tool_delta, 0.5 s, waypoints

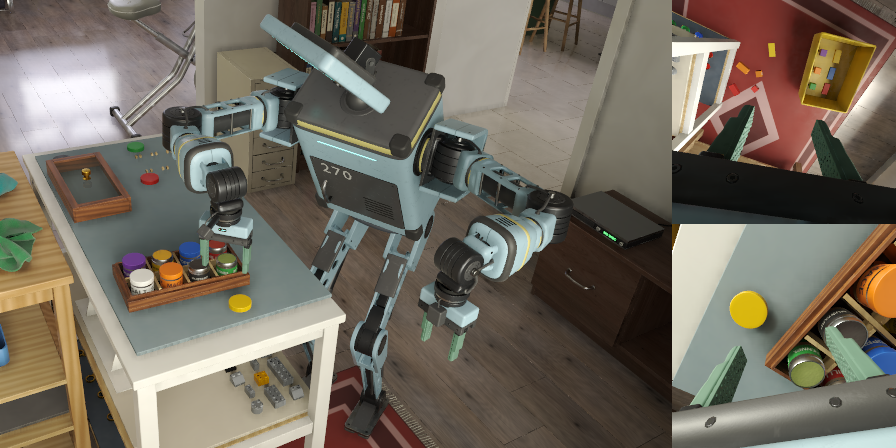R -165 970 1331, 0 100 0, -98 0 19, 85. L 300 955 1089, 0 100 1, 68 1 -74, 62. Base. Camera 1072, 5 53 84, 100 -9 0

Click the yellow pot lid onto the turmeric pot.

R527457525500500499500 L500500500500499501500 B500500500
